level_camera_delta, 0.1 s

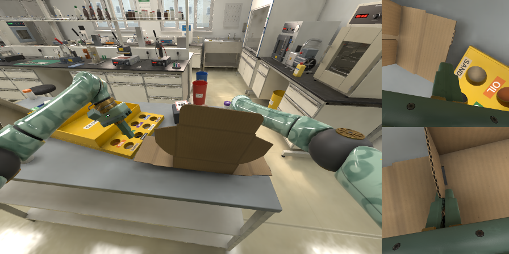R 167 435 341, -13 87 -48, -99 -12 6, 2. L -242 345 377, 42 90 -15, -90 42 3, 0. Base. Head 6 39. Camera 1305, 0 63 78, 100 0 0

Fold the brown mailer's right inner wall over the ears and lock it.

R503507499498501518498 L500501501500500500500 B500500500 E499500
